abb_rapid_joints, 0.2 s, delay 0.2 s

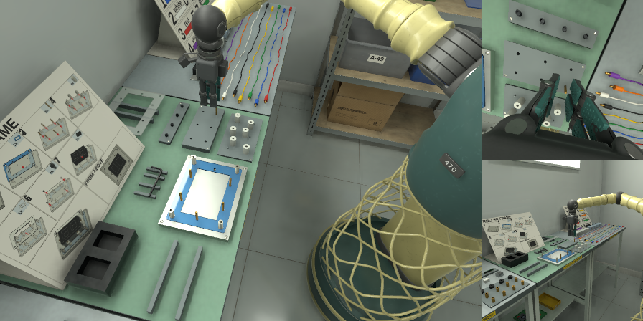R joints 122 75 56 111 97 84 -114, 637 -483 950, 0 1 -100, -54 -84 -1, 22. Torso joints 605. Base. Camera 843 234 1568, -26 -57 -77, -94 34 6
MoveAbsJ [122.2,75.3,56.1,111.2,96.8,84.5,-113.9], vmax, fine, tool0;
g_MoveTo 22.0;
Set_torso [605.0];
Set_base [0.0,0.0,0.0];

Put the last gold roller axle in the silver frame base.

MoveAbsJ [121.9,76.3,55.4,111.4,95.7,84.4,-114.5], vmax, fine, tool0;
Set_base [0.2,0.0,0.0];
